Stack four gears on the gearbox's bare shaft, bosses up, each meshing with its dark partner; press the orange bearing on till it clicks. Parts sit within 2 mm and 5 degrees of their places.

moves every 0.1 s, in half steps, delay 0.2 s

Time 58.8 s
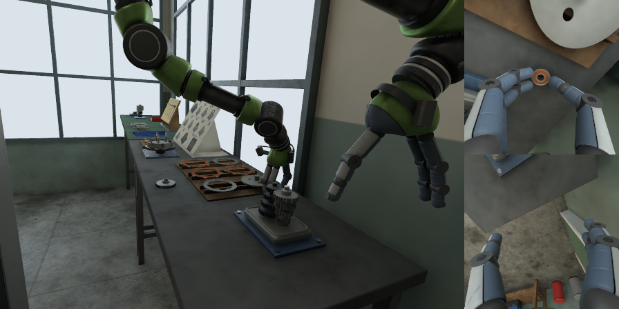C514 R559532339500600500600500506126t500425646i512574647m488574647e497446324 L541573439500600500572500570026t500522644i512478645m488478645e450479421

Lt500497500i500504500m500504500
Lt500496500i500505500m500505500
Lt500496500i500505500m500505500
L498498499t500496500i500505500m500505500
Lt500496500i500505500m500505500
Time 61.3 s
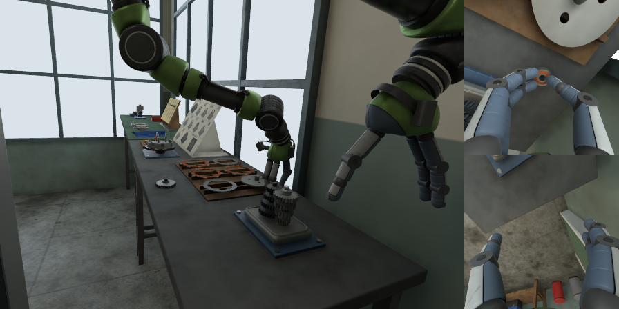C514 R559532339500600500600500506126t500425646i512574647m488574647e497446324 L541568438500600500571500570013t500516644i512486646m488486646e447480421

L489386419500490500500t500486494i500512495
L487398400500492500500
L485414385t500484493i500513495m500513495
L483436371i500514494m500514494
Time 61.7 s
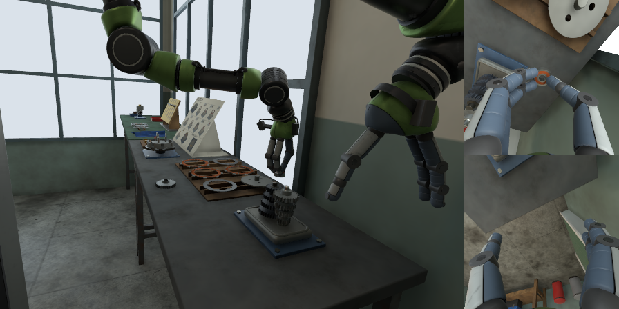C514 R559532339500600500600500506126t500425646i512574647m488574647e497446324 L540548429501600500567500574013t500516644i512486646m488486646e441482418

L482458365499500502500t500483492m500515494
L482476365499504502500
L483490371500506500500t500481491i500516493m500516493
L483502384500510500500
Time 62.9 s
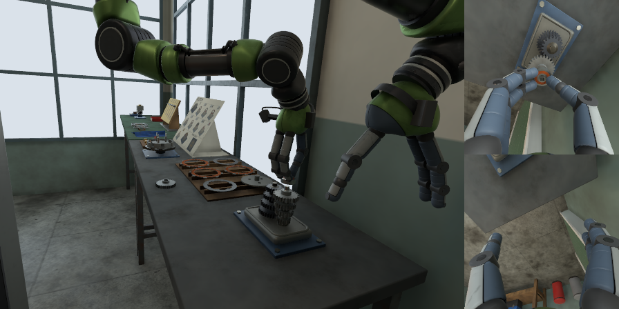C514 R559532339500600500600500506126t500425646i512574647m488574647e497446324 L536541387500600500571499570013t500516644i512486646m488486646e443481408

hold
L498504501
L498508501
L498510501
L498510501
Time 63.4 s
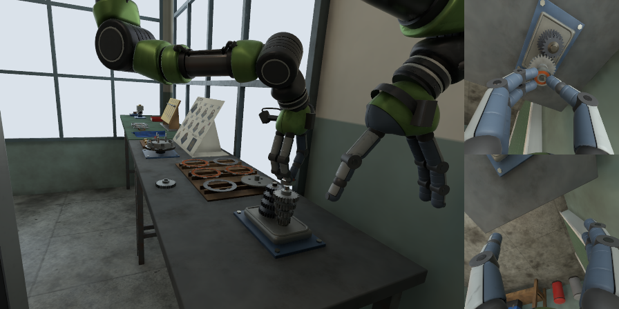C514 R559532339500600500600500506126t500425646i512574647m488574647e497446324 L536542387500600500571500570013t500516644i512486646m488485646e443481408

L498510501
L498508501
L498508501
L498508501499500502500
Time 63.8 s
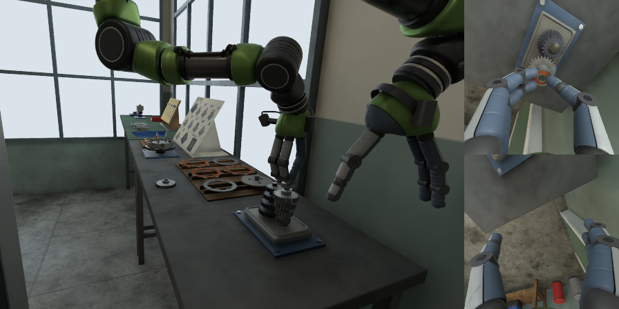C514 R559532339500600500600500506126t500425646i512574647m488574647e497446324 L536543387501600500572500570013t500516644i512486646m488485646e443481408

hold
hold
hold
L498504501
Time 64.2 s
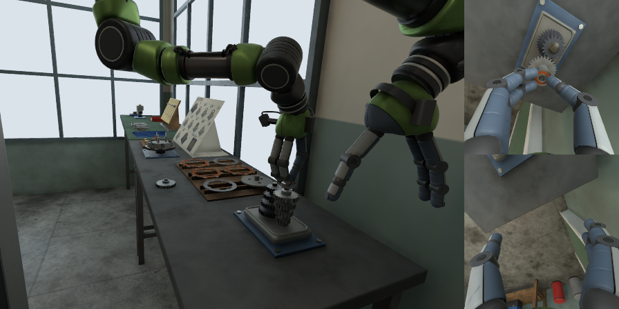C514 R559532339500600500600500506126t500425646i512574647m488574647e497446324 L536543387500600500572500570013t500516644i512486646m488485646e443481407

L496500501
hold
L495498503
L495500503
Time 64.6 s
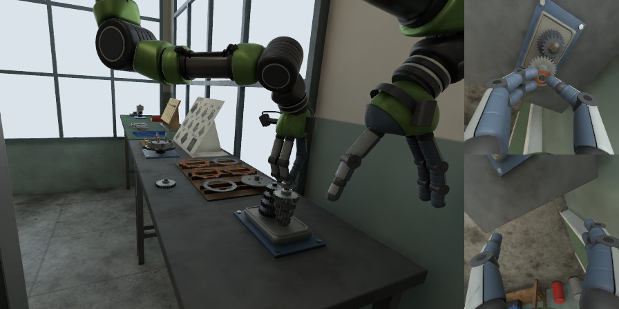C514 R559532339500600500600500506126t500425646i512574647m488574647e497446324 L536543387500600500572500570013t500516644i512486646m488485646e443481407

L495504503
L496506501
hold
L498504499
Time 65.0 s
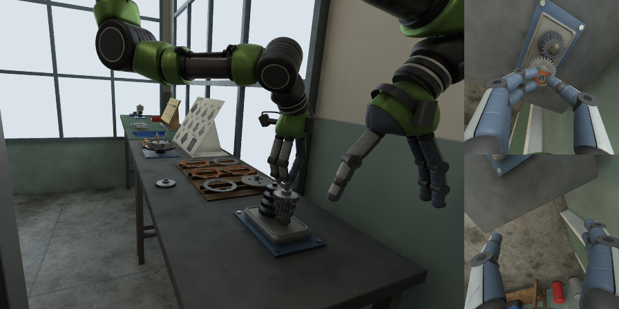C514 R559532339500600500600500506126t500425646i512574647m488574647e497446324 L536544387500600500572500570013t500516644i512486646m488485646e443481408

hold
hold
hold
hold
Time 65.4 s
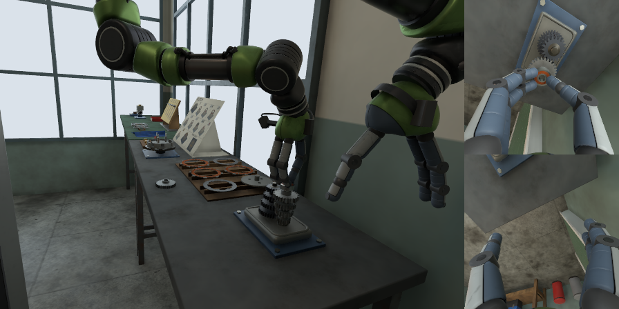C514 R559532339500600500600500506126t500425646i512574647m488574647e497446324 L536545387500600500571500570013t500516644i512486646m488485646e443481408

L498502499t500472483i500524488m500524487
L498506499t500471483i500525488m500525487
L498510499t500470482
L498514499
L498518499
L498524499
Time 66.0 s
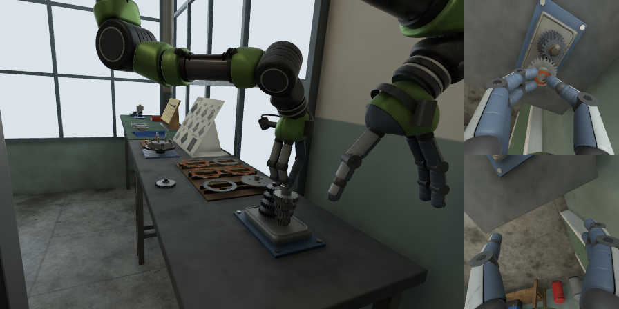C514 R559532339500600500600500506126t500425646i512574647m488574647e497446324 L536545387500600500572500570013t500515644i512486646m488485646e443481408

L498528499
L498532499
L498536499
L498540499
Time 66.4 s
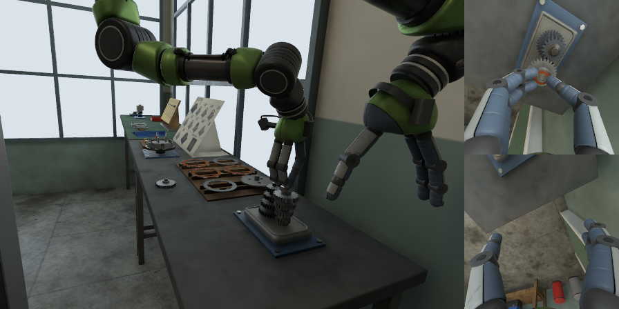C514 R558532339500600500600500506126t500425646i512574647m488574647e497446324 L536546388500600500572500570013t500515644i512486646m488485646e444480407

L498542499
hold
L498542499
hold
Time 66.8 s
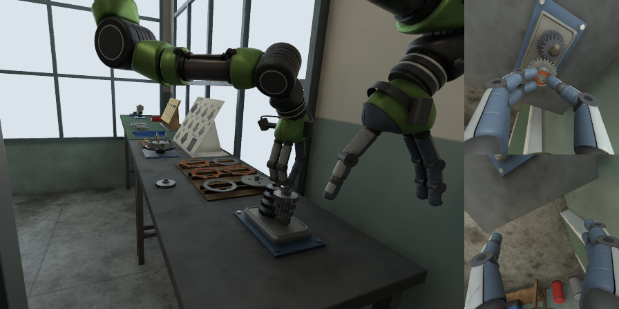C514 R558532339500600500600500506126t500425646i512574647m488574647e497445324 L536546388501600500572500570013t500515643i512485646m488485646e444480407

L496532499
L496520499
L496510499
L496500499
L496496499
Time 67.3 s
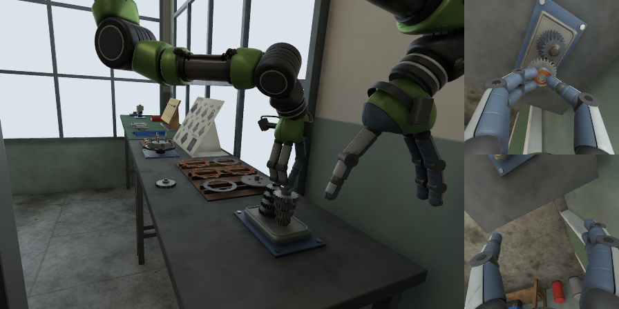C514 R558532339500600500600500506126t500425646i512574647m488574647e497445324 L536546388500600500571500570013t500515643i512485646m488485646e444480407

L496492499
hold
hold
hold
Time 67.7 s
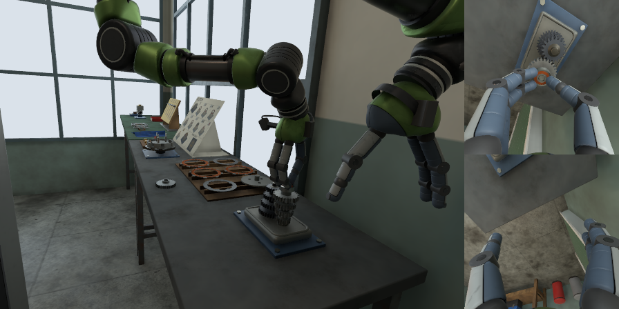C514 R559532339500600500600500506126t500425646i512574647m488574647e497446324 L536546388499600500571501570013t500515643i512485646m488485646e443481408

L498492499
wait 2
L498494499t500475487i500521490m500521490
L498496499t500496498i500501498m500501498
Lt500521502i500478501m500478501
L498492499t500531502i500469500m500469500
L496484499t500532502i500469501m500470501
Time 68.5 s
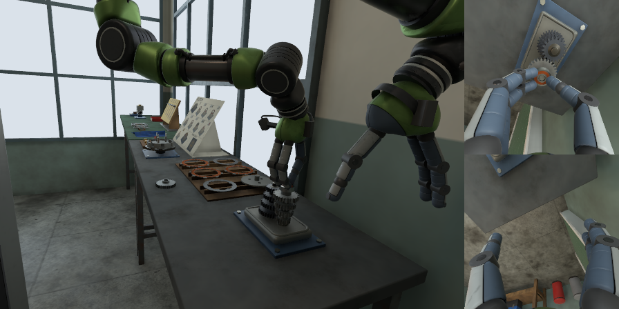C514 R559532339500600500600500506126t500425646i512574647m488574647e497447324 L536546388500600500571500570013t500516643i512485646m488485646e443481408

L496472501t500518500i500482499m500483499
L498452501t500506500i500493500m500494500
L493434502
L484416504
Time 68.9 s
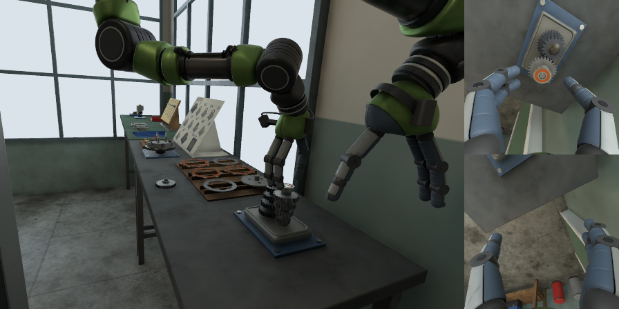C514 R559532339500600500600500506126t500425646i512574647m488574647e497446324 L536543387500600500572500570072t500546645i512456647m488456647e443481408

L470404508
L459404511
L452412513
L455428511
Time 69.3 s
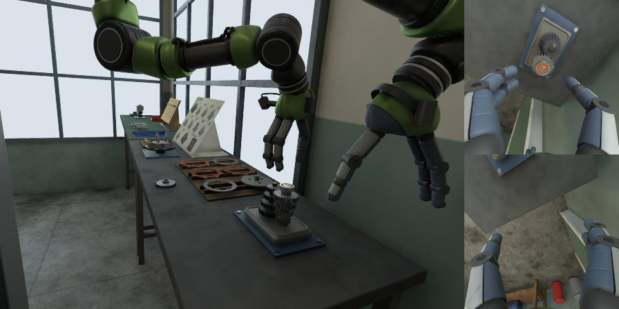C514 R559532339500600500600500506126t500425646i512574647m488574647e497446324 L533530388500600500571500570075t500547646i512454647m488455647e440482409

L461444511
L475464507
L484480504
hold
